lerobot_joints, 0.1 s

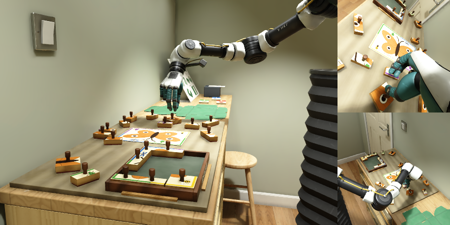R joints 5 61 85 89 -69 -53, 418 -500 86, 0 -1 -100, 73 68 -1, 27, tips 15 26 124, 24 68 125, 6 68 125, -10 40 66, -21 39 60. Torso joints 436. Base. Camera 945 493 277, -44 -88 -19, -89 45 1
{"j1.pos": 5.5, "j2.pos": 61.3, "j3.pos": 84.8, "j4.pos": 88.9, "j5.pos": -68.6, "j6.pos": -52.5, "grip.pos": 28, "thumb_x.pos": 15.5, "thumb_y.pos": 25.7, "thumb_z.pos": 124.1, "index_x.pos": 23.9, "index_y.pos": 67.7, "index_z.pos": 125.4, "middle_x.pos": 5.9, "middle_y.pos": 67.7, "middle_z.pos": 125.4, "ring_x.pos": -9.8, "ring_y.pos": 40.0, "ring_z.pos": 65.9, "little_x.pos": -21.1, "little_y.pos": 39.5, "little_z.pos": 59.7, "t1.pos": 435.6, "forward.pos": 0.0, "left.pos": 0.0, "turn_left.pos": 0.0}

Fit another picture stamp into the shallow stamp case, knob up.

{"j1.pos": 18.6, "j2.pos": 55.7, "j3.pos": 68.8, "j4.pos": 87.2, "j5.pos": -85.3, "j6.pos": -74.4, "grip.pos": 28, "thumb_x.pos": 15.4, "thumb_y.pos": 25.8, "thumb_z.pos": 124.1, "index_x.pos": 23.8, "index_y.pos": 67.8, "index_z.pos": 125.0, "middle_x.pos": 5.9, "middle_y.pos": 67.7, "middle_z.pos": 125.5, "ring_x.pos": -9.9, "ring_y.pos": 40.0, "ring_z.pos": 65.8, "little_x.pos": -21.7, "little_y.pos": 39.5, "little_z.pos": 59.3, "t1.pos": 435.6, "forward.pos": -0.1, "left.pos": -0.1, "turn_left.pos": 0.0}
